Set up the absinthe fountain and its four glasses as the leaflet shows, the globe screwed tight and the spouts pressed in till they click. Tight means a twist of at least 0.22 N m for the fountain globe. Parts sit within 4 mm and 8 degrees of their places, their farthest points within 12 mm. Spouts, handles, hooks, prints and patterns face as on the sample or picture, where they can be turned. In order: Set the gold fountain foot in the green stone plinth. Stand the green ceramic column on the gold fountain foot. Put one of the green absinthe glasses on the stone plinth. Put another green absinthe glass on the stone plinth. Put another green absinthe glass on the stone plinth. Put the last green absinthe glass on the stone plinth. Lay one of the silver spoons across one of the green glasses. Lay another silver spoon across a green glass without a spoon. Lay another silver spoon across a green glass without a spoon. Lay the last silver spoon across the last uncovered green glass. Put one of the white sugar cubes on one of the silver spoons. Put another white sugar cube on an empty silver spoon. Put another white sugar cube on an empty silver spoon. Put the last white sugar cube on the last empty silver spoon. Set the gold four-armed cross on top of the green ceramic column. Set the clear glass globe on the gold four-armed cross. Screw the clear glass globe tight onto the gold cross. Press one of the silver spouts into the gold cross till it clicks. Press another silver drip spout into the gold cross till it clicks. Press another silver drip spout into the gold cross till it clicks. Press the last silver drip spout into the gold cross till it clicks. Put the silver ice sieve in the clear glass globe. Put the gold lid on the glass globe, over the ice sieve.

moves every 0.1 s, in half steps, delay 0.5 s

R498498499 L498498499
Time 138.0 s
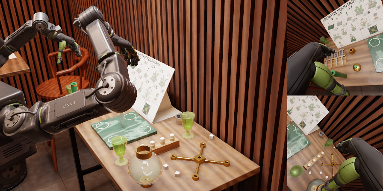C525 R472604530500600500566500575096t515488623i521606624m504606625r487607622l472604602e476591447 L403623625500600500433500425096t515512623i521394624m504394625r487393622l472396602e320614614

hold
R494500501500500503500
R489502501502500507500
R485504503505498512500
R479506504507498516500
R473508504508498522500
R467508506508498528500e500508490
R461506510511498534500e500508487
R455504507512500539500e501512486
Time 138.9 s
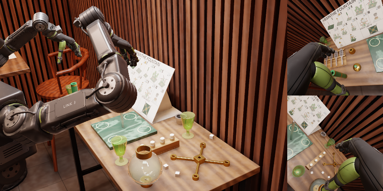C525 R470605531495600501566502575096t515488623i521606624m504606625r487607622l472604602e477592447 L403623625500600500433500425096t515512623i521394624m504394625r487393622l472396602e320614614

R451500506513500544500e504520485
R447494508514502550500e504522485
R445486507513504557500e503520484
R444476506513506563500e501520480
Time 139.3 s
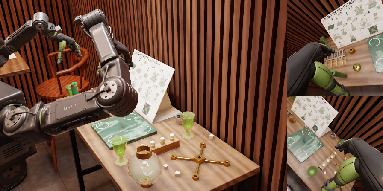C525 R463607533475597508564510576096t515488623i521606624m504606625r487607622l472604602e477594445 L403623625500600500433500425096t515512623i521394624m504394625r487393622l472396602e320614614

R446466503511508569500e501522480
R450454501510508573500e501524480
R457442499511512579500e499526476
R468432497508514584500e497526475
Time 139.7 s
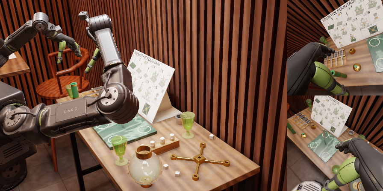C525 R450605535442580517558525577096t515488623i521606624m504606625r487607622l472604602e477598442 L403623625500600500433500425096t515512623i521394624m504394625r487393622l472396602e320614614

R485422496503514591500e497528472
R502416494502514595500e494524472
R522414495499516600500
R542414493496516603500
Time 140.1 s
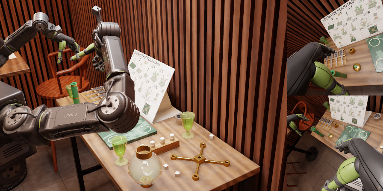C525 R439595536412537528544547577096t515488623i521606624m504606625r487607622l472604602e477603437 L403623625500600500433500425096t515512623i521394624m504394625r487393622l472396602e320614614

R564420491494516606500
R587432488493516610500
R607448486490516613500
R621468485489514615500
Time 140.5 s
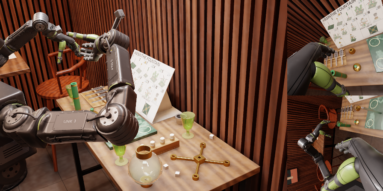C525 R439575536412472539512566574096t515488623i521606624m504606625r487607622l472604602e476608431 L403623625500600500433500425096t515512623i521394624m504394625r487393622l472396602e320614614

R629490481489512618500
R633518480488510619500
R633542477488510619500
R622566473488510619500
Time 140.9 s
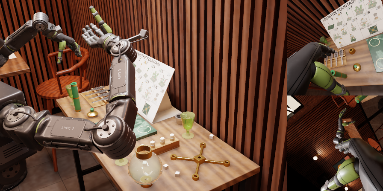C525 R460558534465421551466561572096t515488623i521606624m504606625r487607622l472604602e474614424 L403623625500600500433500425096t515512623i521394624m504394625r487393622l472396602e320614614

R611588469489508620500
R597602460492512617500
R593602439490522608500
R591584414486534590500
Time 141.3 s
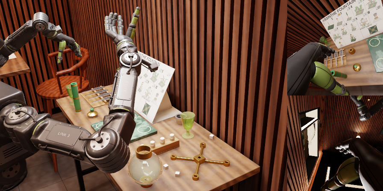C525 R496564529550435557433514573096t515488623i521606624m504606625r487607622l472604602e470617417 L403623625500600500433500425096t515512623i521394624m504394625r487393622l472396602e320614614

R579568397484538570500e471512469 Le499500502
R560562389485536560500e470516470
R539564390485530560500e472520474 Le502500501
R516568395485524560500e473518476
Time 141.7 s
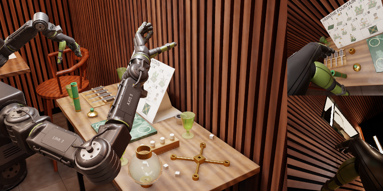C525 R517586520585491552448471580096t515488623i521606624m504606625r487607622l472604602e464619409 L403623625500600500433500425096t515512623i521394624m504394625r487393622l472396602e320614614

R496566404487516557500e472520477
R480564411488512555500e472522477
R465558420491506552500e476522483
R456552428492502551500e477520484
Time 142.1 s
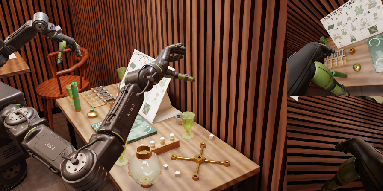C525 R531603496588540527488464593096t515488623i521606624m504606625r487607622l472604602e458622402 L403623625500600500433500425096t515512623i521394624m504394625r487393622l472396602e321614614

R450542438496498549500e482522490
R448532447498496547500e488522496
R449520458500494541500e491512495
R452512464500494538500e494514498
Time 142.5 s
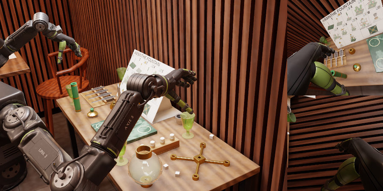C525 R527619476566574515510471595096t515488623i521606624m504606625r487607622l472604602e451627398 L403624625500600500433500425096t515512623i521394624m504394625r487393622l472396602e321614614

R454504468502492535500e500514503
R457498470503490531500e505506504
R460500473501492527500e502508501
R462496477502492523500e503504503
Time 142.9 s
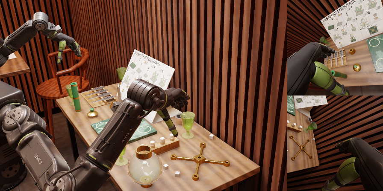C525 R515627464537591516516477596096t515488623i521606624m504606625r487607622l472604602e448631396 L403623625500600500433500425096t515512623i521394624m504394625r487393622l472396602e320614614

R467494481502492520500e503502503
R473496483500492516500e505502504
R479496485501494511500e503502503
R483496489501496508500e502502501
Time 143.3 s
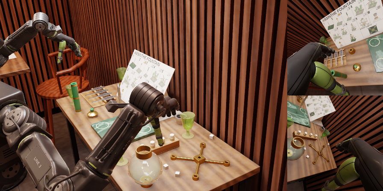C525 R505628457514597519516479596096t515488623i521606624m504606625r487607622l472604602e448633396 L403624625500600500433500425096t515512623i521394624m504394625r487393622l472396602e321614614

R488498493499496507500
R491496498
hold
hold
